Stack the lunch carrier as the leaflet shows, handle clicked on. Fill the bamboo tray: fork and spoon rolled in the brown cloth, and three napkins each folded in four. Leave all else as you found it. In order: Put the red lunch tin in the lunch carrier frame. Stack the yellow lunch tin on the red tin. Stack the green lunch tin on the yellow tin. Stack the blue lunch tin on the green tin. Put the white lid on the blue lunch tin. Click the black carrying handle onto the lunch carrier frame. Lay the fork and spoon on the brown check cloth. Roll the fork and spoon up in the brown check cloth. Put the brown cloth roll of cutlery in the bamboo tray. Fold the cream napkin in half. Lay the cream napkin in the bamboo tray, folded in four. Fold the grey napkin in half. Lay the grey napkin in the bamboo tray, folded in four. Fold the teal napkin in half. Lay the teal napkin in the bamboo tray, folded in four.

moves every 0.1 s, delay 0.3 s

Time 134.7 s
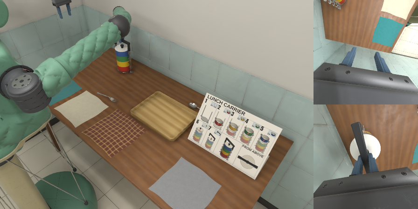C543 R431729672497600499432498427017e446640549 L345673658500600500433500426055e221636643

R500501498
R500502497
R500503497
R500498498500500500500
hold
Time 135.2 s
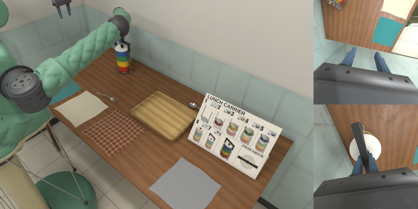C543 R431730673498600500432498426017e446641549 L345672657500600500433500426055e221636643

R500498498499500501500
hold
hold
hold
hold
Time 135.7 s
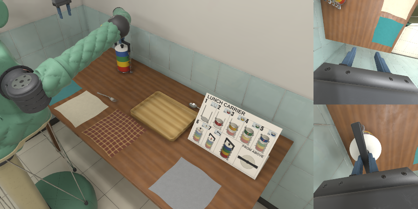C543 R431730673498600500432498426017e446641549 L345673658500600500433500426055e221636643

R500499497
R500500497
R500501498
R500502498
R500503498
R500504498499500501500
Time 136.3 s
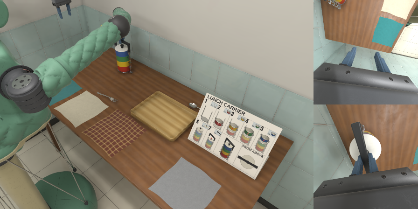C543 R431730673498600500432499426017e446641549 L345672657500600500433500426055e221636643

hold
R500505498
R500506497
R500507497
R500507497
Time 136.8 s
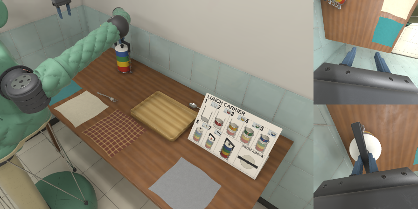C543 R431730673499600499432499426017e445641550 L345673657500600500433500426055e221636643

R500508497
R500509497
R500510497
R500511497
R500512497
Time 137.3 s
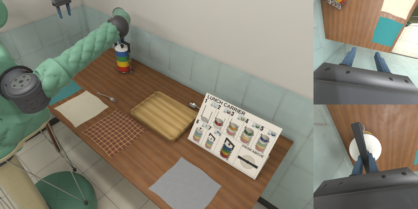C543 R431730673499600500432499426017e445642550 L345672657500600500433500426055e221636643

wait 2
R500510497
R500508497
R500506497
R500504497
R501502497
R500500497
R500498497
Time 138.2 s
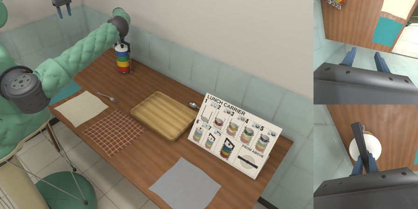C543 R431730673499600500432499426017e445642550 L345673658500600500433500426055e222636643

R500496497
R500495497
hold
hold
hold
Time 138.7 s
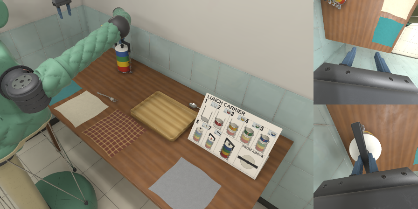C543 R431730673498600500432499426017e446641549 L346673658500600500433500426055e221636643

hold
hold
R500497498
R500498498
hold
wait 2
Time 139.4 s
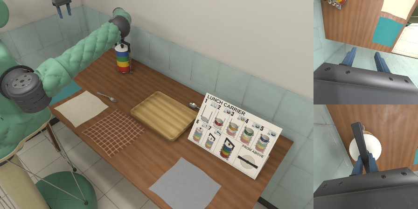C543 R431730673498600500433499426017e446641549 L345672657500600500433500426055e221636643

R500499498499500501533
hold
hold
hold
hold
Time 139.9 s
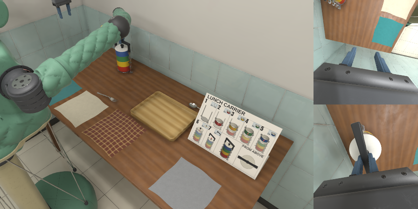C543 R431730673498600499433498426032e446642549 L345672657500600500433500426055e221636643

hold
hold
hold
R500491498 L502501495
R500484498e490502506 L505505492
R501477497e490497506 L508508490
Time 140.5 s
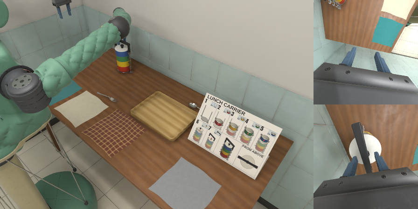C543 R431731673498600499433497426050e446642549 L345673658500600500433500426055e221636643

R502472496e492496504 L510511487500499500500
R508474489e500495499 L513515484
R516481481 L515517482500499500500
R524490474 L516518481
R529497468e521501482 L516519480500499500500
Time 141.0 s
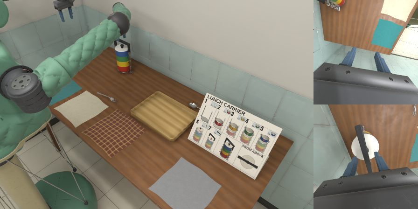C543 R432721672498600499433497426050e446637548 L349678653500600500433500425055e223636644

R531500466e522501480 L515519481500499500500
R530500466e522503479 L514519482500499500500
R528500467e520504480 L514518482500499499500
R529501466e520505479 L514519481500499500500
R530500466e519504479 L515517482500499500500
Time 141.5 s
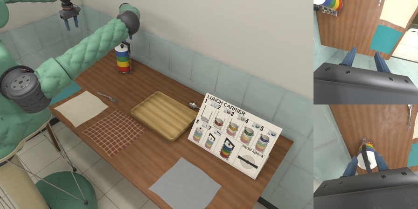C543 R446718657498600499433498426050e460630535 L358689644500600500435500424055e231637647

R530501467e517504480 L515517481500499500500
R531501467e517506479 L515519481500499500500
R531502467e517508479 L515519481500499500500
R530505468e515509481 L515518482500499499500
R530507469e514510482 L515518482500499499500
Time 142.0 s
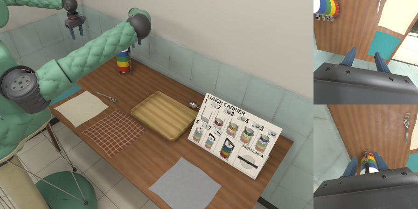C543 R465719637498600499433498426050e475626515 L367701633500600500436500423055e242638651

R531509470e513512483 L515519482500499500500
R532510472e512513484 L515518481500499500500
R532512472e512516485 L515519481500499500500
R531513472e511515485 L515518482500499500500
R532513471500500499500e510514486 L514519482500499500500
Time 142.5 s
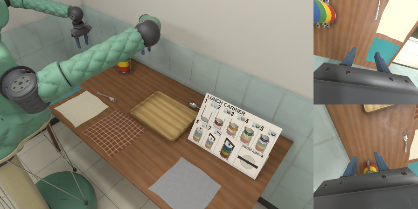C543 R482724621498600499433498426050e485628500 L375712624500600500438500421055e254640654

R532512472e509514486 L514518482500499499500
R532512473e509516486 L514518481500499500500
R533513472e509518487 L515519481500499500500
R532512473500499500500e507515487 L516518482
R532512472e507516487 L515519482500499500500
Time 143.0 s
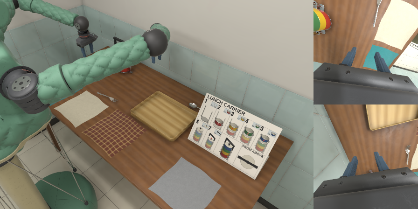C543 R500732606498600499432498426050e492632487 L383724614500600500440500420055e267643656

R532512472e507517487 L515518482500498500500
R531512472e506516489 L514518482
R531512472500500499500e505515490 L514519482
R532512472e505517490 L515519482500499499500
R532513473e504517491 L514519482
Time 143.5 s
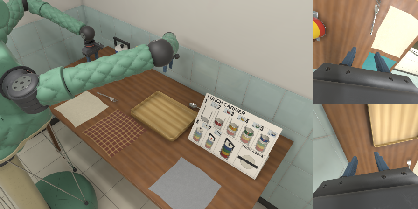C543 R516739593498600499433498426050e496636477 L391733606500600500442500419055e279646657

R531512473e504518493 L514518483500499500500
R530512473500499500500e504519495 L514518482500499500500
R531512473e504524491 L514519482
R531512473e504529490 L514519483500499499500
R531513472500500499500 L513519483500499500500e529514495
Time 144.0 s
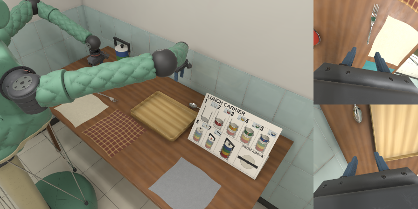C543 R534747578499600499433498425050e499641466 L400744597499600500443500418055e293652657

R531511473 L512520484500499500500
R530511474 L511520486500499499497
R528514475 L508522488500499499500
R527516476500500499497 L507523491
R522522481e498520510 L504525495500499500497e515519495
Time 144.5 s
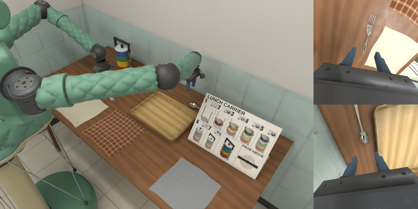C543 R553755562499600499434499425050e502652455 L408757587500600500445500417055e310660654

R516528484 L501527497500500500494e511519496
R510528490500499499495 L499524499e509517496
R506527493 L498521500e506516497
R503520495 L498514500e506512497
R501515496 L498511499
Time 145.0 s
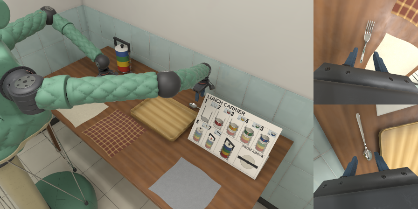C543 R565770552499600499434499424050e502660454 L411772584499600500445500416046e316669652

R501506498 L499505500
hold
hold
hold
hold
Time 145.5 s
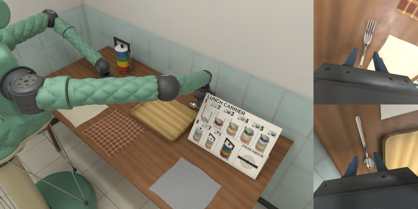C543 R567777551500600500435499424045e502665456 L411777584500600500445500416046e316672651

hold
R498497501 L498499501
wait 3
R498498500 L499500500
R498500500 L498502500
R498503499 L497503501
R499503499 L497504501
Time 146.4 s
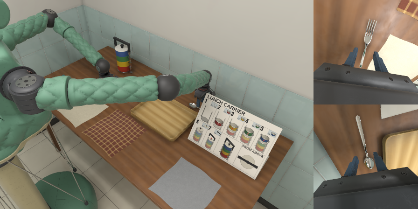C543 R567777551500600499435499424045e502664456 L411777584500600500445500416046e316672652

R499503500 L498504501
R498503500 L498504500
R498503499 L497504500
R499503499 L497504501
R499503499 L498504501
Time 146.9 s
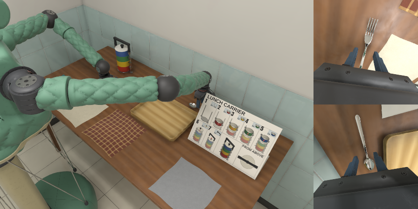C543 R566779551500600499435499424045e502666457 L410780585500600500445500416046e315673652

R499503499 L498504500
R499504500 L497504500
R498504500 L497504501
R498503500 L498504501
R498502500 L498504501
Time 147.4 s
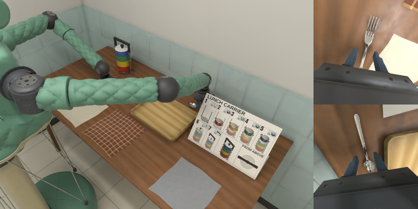C543 R567782551500600499435499424045e502668457 L409783585500600500445500416046e315675651

R498503500 L497504501
R498503499500499500500 L497505501
R499503499 L498505501
R499503499 L498504500
R498503500 L498504500e504502499
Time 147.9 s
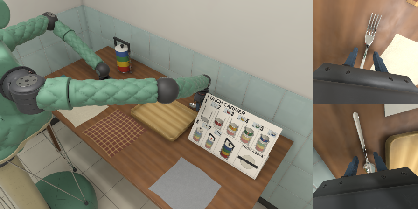C543 R566786551500600499435499424045e501670458 L409785586500600500445500416046e315677651

R498502500 L498503501
R499500500 L498501501500499500500
R499498499
hold
hold
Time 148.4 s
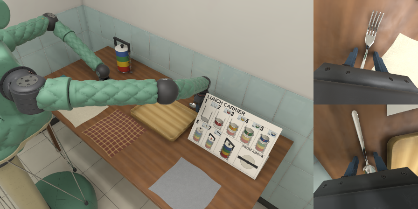C543 R566789551500600499435499424045e501672459 L408789586500600500445500416046e315678651

R499498500500500500460 L499499500500500500460
R499498500500500500460 L499499500500500500460
R498498500500500499460 L499499499500500499460
R498497499500500499476 L498499499500500499478
L498499500
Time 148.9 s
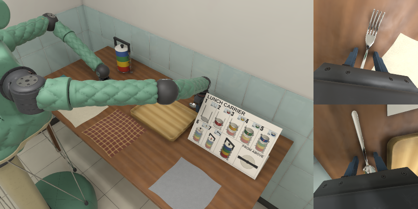C543 R567789551499600500435499424045e501672459 L408789586500600500446500416044e315678651

hold
hold
hold
R498491501e497503512 L499498500
R497483501e499499511 L499497500
R497475501e499494507 L499496500
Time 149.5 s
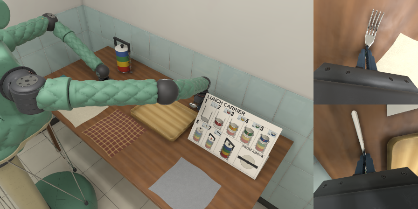C543 R566789551500600500435500424005e501672459 L408789586500600500446500416006e314678651

R495470501e500494505 L498495499
R493463502e500488503 L498494499
R489462503500499501500e500487503 L499494500
R482465505500496501500e500487501 L499493500
R474472506500492500500 L499493500
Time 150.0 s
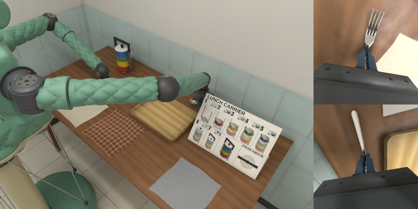C543 R565778552500600500435500424005e502663455 L408787586500600500446500416006e314677651

R466479506500488500500 L498494500
R461483507500486500500 L499493500
R459488506500486501500 L499493499
R462490504500487501500e500496505 L499493499
R465492502500486500500 L499494500
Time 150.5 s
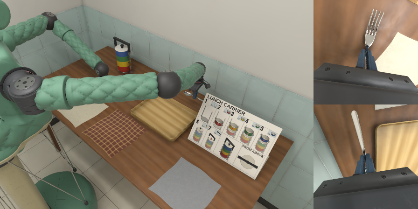C543 R552763555500600500447500415005e503654448 L408785586500600500446500416006e313676652

R468494500500485500500 L499494500
R473497495500485501500 L499494500
R477497493500484500500 L499493500
R479498491500485500500 L499493499
R479498492500485500500e500502500 L499493499
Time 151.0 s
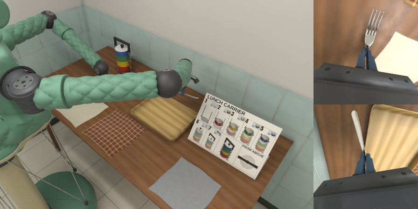C543 R534760556500600500472500404005e503651443 L408782586500600500446500416006e313674652

R479499492500485500500e500501501 L499494500
R480499491500485500500e500501500 L498494500
R480499491500485500500 L498493500
R480499491500485500500 L499494500
R479499491500485500500 L499494500
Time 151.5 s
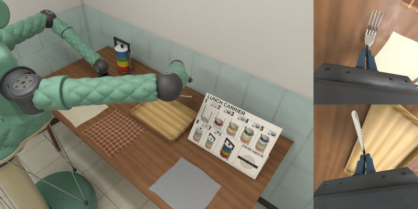C543 R523760552500600500501500400005e502649437 L408779586500600500446500416006e313673652

R480499492500485500500 L498494499
R480498492499485500500 L497494499
R480499492499485501500 L497495499
R479499491500485501500e500500501 L498495499
R480499491500485500500e500500501 L498494499
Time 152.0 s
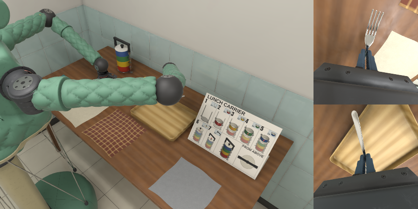C543 R512761547500600501530501404005e502649432 L408776586500600500446500416006e312671653

R480499491500485500500e500501501 L497494499
R479500491500485500500e500503501 L497495499
R479499492500485500500e501505500 L497496499e504499499
R481498492500486500500e501509498 L497496499
R488498495500491500500e501510500 L498496499
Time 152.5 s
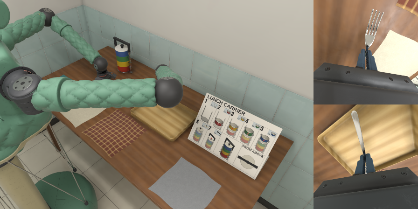C543 R502761542499600500556501417005e502649428 L407774586500600500446500416006e311671653

Re501507505
L499499500
hold
hold
hold
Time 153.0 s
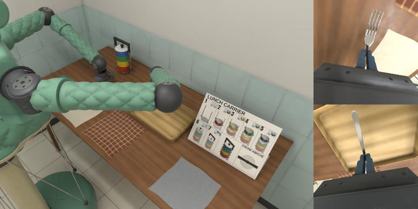C543 R496761539500600500569501428005e502651425 L407773585500600500446500416006e311669653

R490499495500493500500 L498497499500501500500
R482499492500487500500 L497496498
R479499491500485500500 L496495498500501500500
R480500491500485500500 L496495498500502500500
R481501491500485500500e500501505 L496496498
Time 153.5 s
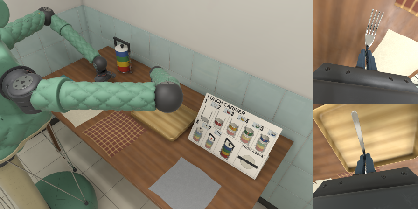C543 R494761539499600500572501430005e502651424 L407773585500600500445500416006e312669653

R482501491500485500500e500500505 L496497498500502500500
R482501491500485500500e500504503 L496496498
R481501490500485500500e500511500 L496495498500501500500
R482502490500485500500e500517497 L496497497500501500500
R483502491500485500500 L496497497500502500500
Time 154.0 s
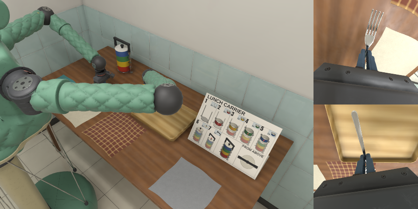C543 R484763534500600500589501454005e501651422 L405771584500600500443500418006e311669653

R483502491500485500500 L495497497
R482502491500485500500 L495497497500501500500
R481502491500485500500 L495497497500502500500
R481502491500485500500 L495497497
R482502490500485500500 L495497497500501500500
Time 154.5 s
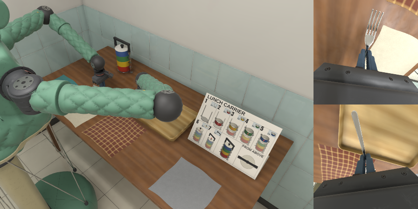C543 R474765529499600500599501484005e501656417 L403770583500600500441500419006e310667654

R482502490500485500500 L495497497500502500500
R483502491500485500500e501499505 L495497497
R483502491500485500500e501499505 L495498496500501500500
R482502491500485500500e500508501 L495498496499502500500e502503499
R481503490500485500500e500516497 L495497497e502500499
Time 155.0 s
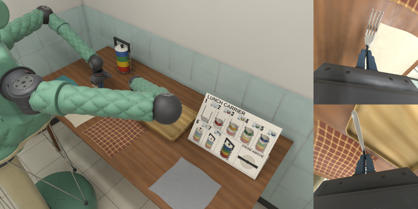C543 R465767523499600500599501514005e500656415 L401769581500600500438500421006e309667654

R482502490500485500500e500511498 L495497497500501500500
R483502490500485499500 L495497496500502500500
R482503490500484499500 L494498496
R482502491500485500500 L495497497500501499500
R482502491500485500500 L495498497500502499500
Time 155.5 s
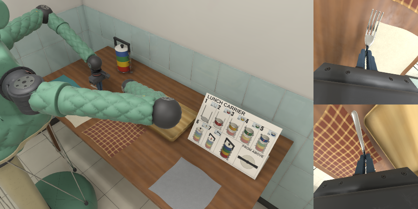C543 R457768519499600500592501539005e500660413 L399768579499600499436499423006e309666654

R482502491500485500500 L495498497
R484502492500487500500 L495497498500501500500
R487501493500489500500e500507502 L496497498
R490500495500492500500e499511500 L496498498500501500500
R492500496500494500500e500508500
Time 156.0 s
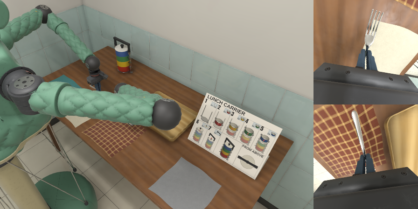C543 R447771514500600500577500564005e500661413 L397768578500600499434500425006e308666654

Re500504504 L498499499
hold
hold
hold
hold
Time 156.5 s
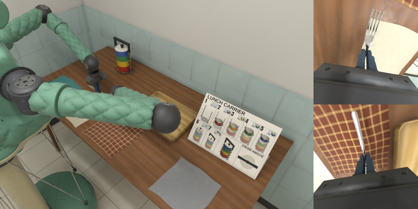C543 R443772511500600500567500574005e500665411 L396767577500600499433499426006e308666654

hold
R498499500
L498498501
R498498501 L498498502 B499499500
R498498502 L498499502 B499498500
R498498503 L498499502 B498497500
R498499504 L498499504 B498496500
R497499504 L497498504 B498496500
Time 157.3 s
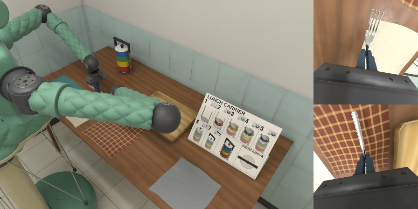C543 R443772511499600500567500574005e500665412 L396767577500600499433499426006e307666654

R497498505 L497498505 B497495500
R497498506 L497499506 B496494500
R497498506 L497499506 B496494500
R497498507 L497498507 B496494500
R497499509 L497499509 B496493501
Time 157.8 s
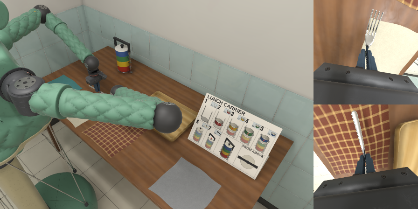C543 R443772511499600500567500574005e501665412 L396767577500600499433499426006e306665651

R497499509 L497499509 B495492501
R496499509 L496499510 B495491500
R496498509 L496498509 B495491500
R496498510 L496498510 B494491500
R495498511 L496499511 B494490500
